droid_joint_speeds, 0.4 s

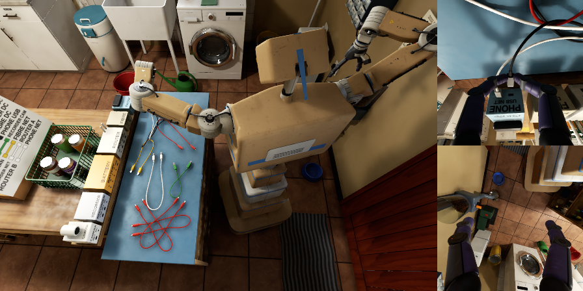R joints 11 131 6 130 -73 42 45, 228 -439 253, 0 0 -100, 0 100 0, 126, tips 0 -74 146, 0 74 147. L joints 104 57 -117 73 -75 -7 86, 428 580 63, 10 30 -95, -94 34 1, 8, tips 0 14 145, 0 -11 145. Torso joints 555. Base. Camera -453 344 1077, 47 -9 -88, -24 -97 -3

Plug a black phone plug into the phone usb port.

[0.00, 0.00, 0.00, 0.00, 0.00, 0.00, 0.00, 0.00, 0.000, 0.000, 0.000, 0.000, 0.000, 0.000, -0.09, -0.07, -0.03, -0.33, 0.11, 0.09, -0.18, 1.00, 0.000, 0.005, 0.005, 0.000, -0.005, 0.007, 0.000, 0.000, 0.000, 0.000]
